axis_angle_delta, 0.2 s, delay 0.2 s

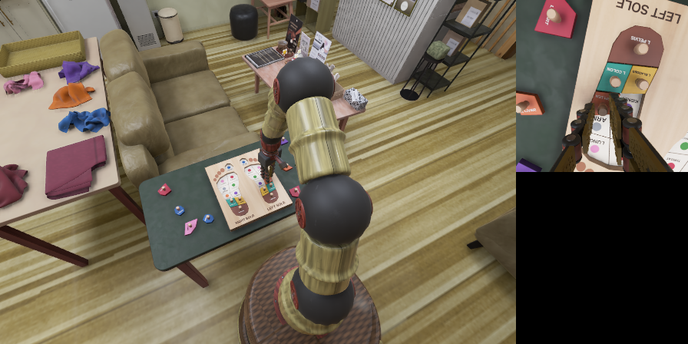R 532 -188 60, 0 1 -100, -19 98 1, 21. Base. Camera 41 153 967, 48 -28 -83, -50 -87 0

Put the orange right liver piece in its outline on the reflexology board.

position: 0.2 -1.4 2.8; rotation: -0.02 0.01 -1.00 7.2; gripper: 2.8
base: 0.0 0.0 0.0
